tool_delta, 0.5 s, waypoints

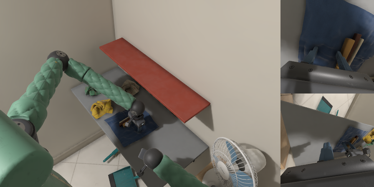R 45 1041 537, -6 87 48, -90 -25 35, 0. L -28 1143 801, -6 99 8, -62 -10 78, 61. Base. Camera 1164, 0 72 69, 100 0 0

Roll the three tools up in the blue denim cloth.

R500500500 L498462487508501500469 B500500500
